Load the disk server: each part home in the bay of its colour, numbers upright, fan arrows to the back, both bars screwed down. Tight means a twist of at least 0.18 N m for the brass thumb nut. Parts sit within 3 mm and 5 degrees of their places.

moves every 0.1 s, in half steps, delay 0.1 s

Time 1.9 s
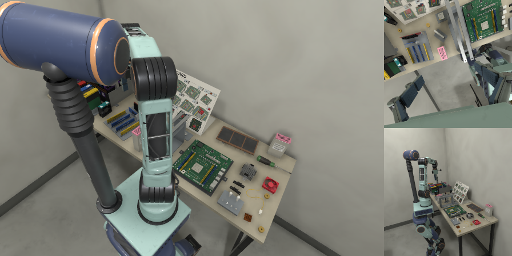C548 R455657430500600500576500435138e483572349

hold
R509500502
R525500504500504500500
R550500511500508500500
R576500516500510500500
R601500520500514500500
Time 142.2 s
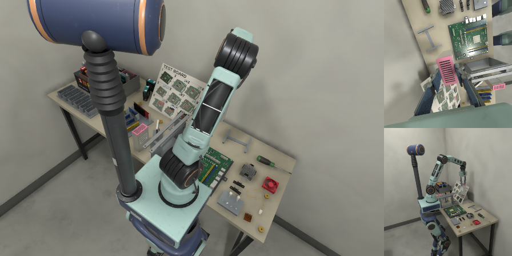C548 R551664457500600500445500417040e532569375

B500526500
B500527500
B500529500
B500530500
B500531500
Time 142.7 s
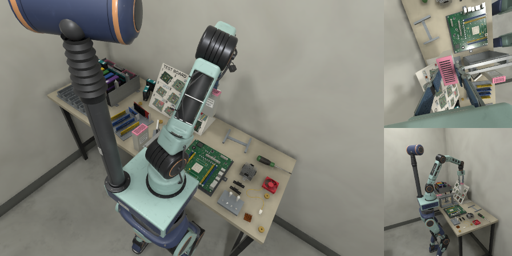C548 R539664465500600500444500417040e520569383

B500532500
B501533500
B501534499
B500536499
B500536500
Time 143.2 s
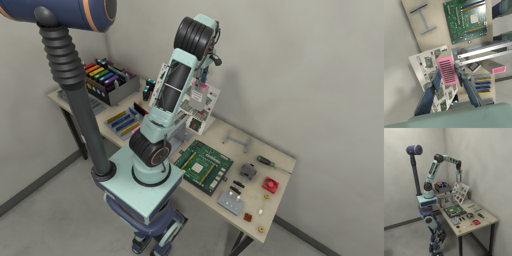C548 R524664476500600500444500417040e505569393

B500537500
B500537500
B500538500
B501539500
B501539499
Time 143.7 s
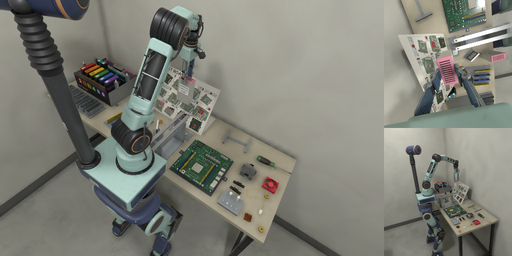C548 R507664487500600500444500417040e488569404

B500539499
B500540500
B500540500
B501540500
B501541500
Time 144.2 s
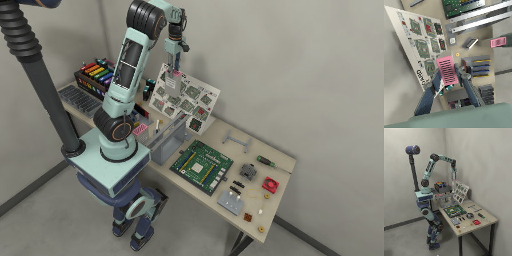C548 R489664499500600500444500417040e470569417

B500540500
B500541499
B500540499
B500540500
B500540500
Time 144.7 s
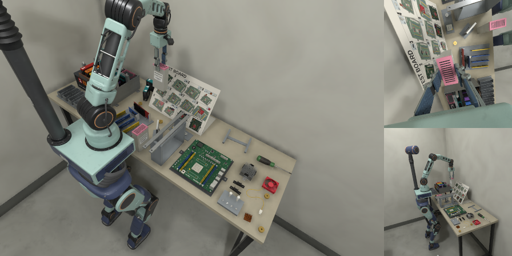C548 R471664512500600500444500417040e452569429

B501539500
B501539499
B500537499
B500536500
B500536500
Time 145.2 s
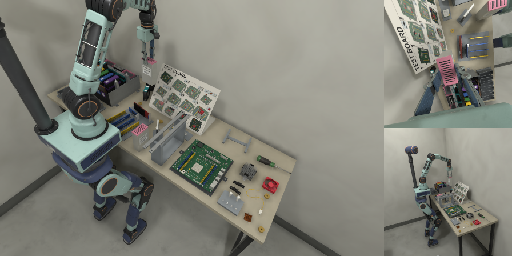C548 R453664524500600500444500417040e434569441

B500535500
B500535500
B501534500
B501533500
B500531499
